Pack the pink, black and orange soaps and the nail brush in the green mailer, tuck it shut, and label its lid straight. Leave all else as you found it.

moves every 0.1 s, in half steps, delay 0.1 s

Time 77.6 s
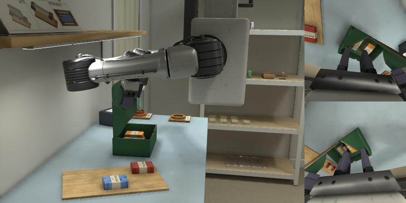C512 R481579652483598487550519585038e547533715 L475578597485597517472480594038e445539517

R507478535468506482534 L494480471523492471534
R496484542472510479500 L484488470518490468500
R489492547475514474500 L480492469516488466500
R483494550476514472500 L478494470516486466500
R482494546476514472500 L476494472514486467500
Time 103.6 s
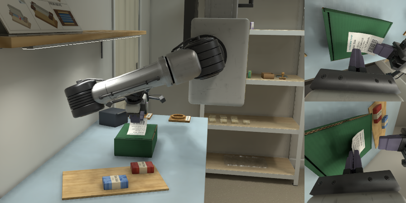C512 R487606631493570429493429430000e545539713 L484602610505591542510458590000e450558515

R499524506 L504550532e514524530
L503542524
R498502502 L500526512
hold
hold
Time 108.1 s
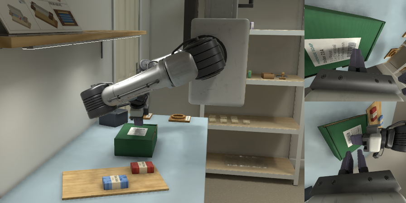C512 R490585650493571430493429430017e564528716 L486605630504590542510457590000e455560534

R510500508500500500540 L491434445500500500540
R509502506500500500540 L493436442500500498540
R509500506500500500540 L493436442498500498540
R507500507 L494442448498500500540
R505500505 L498464466500500500540
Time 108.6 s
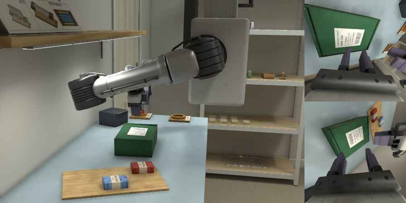C512 R492585652493571430493429430062e567527716 L484588615504591542510458590035e449551521

L499486486500500500540
hold
hold
hold
hold
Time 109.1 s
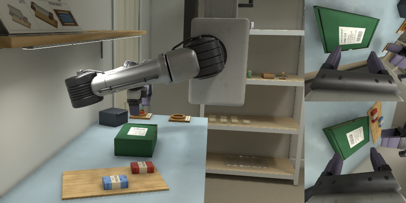C512 R493585653493571430493429430075e567527716 L484586613504591542510458590075e448550520

hold
hold
hold
hold
hold
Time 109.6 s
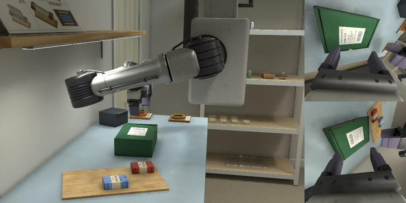C512 R493585653493571430493429430075e567527716 L484586613504591542510458590075e448550520

hold
hold
hold
hold
hold
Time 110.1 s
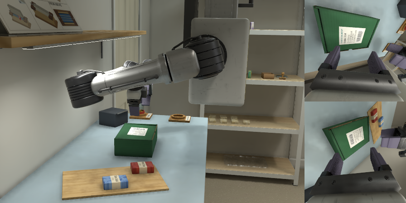C512 R493585653493571430493429430075e567527716 L484586613504591542510458590075e448550520

hold
hold
hold
hold
hold
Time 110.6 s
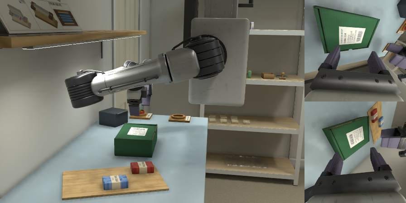C512 R493585653493571430493429430075e567527716 L484586613504591542510458590075e448550520

done
